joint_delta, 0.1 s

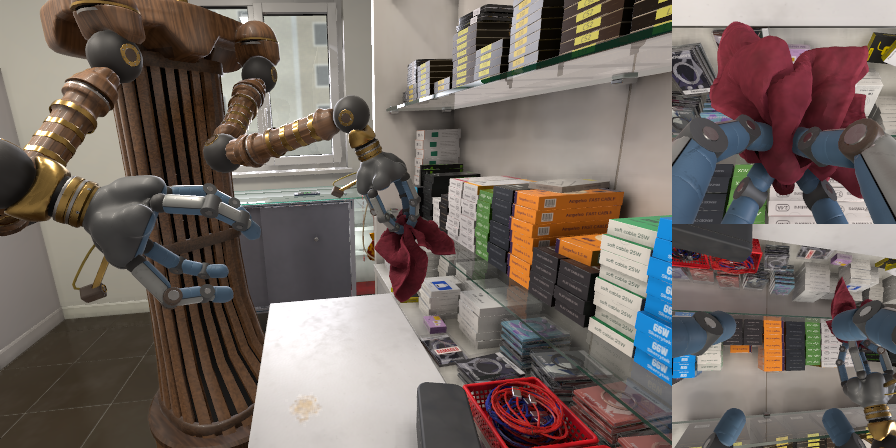R joints 74 41 -63 88 94 -78 -110, 729 -391 1114, 44 76 -47, -44 64 63, 109, tips 0 -65 179, 64 0 179, 0 64 179, -64 0 179. L joints -65 53 72 91 -64 -83 -15, 761 75 1060, 30 30 -90, -95 5 -30, 15, tips 0 18 178, 22 0 179, 1 -17 180, -19 1 179. Torso joints 517. Camera 1159 -672 1273, -61 75 -24, 78 62 -4

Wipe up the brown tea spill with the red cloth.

R500500500500500500500501i500500500m500500500r500500500 L529536515480513449470485t500493496i487500493m498515492r513499493
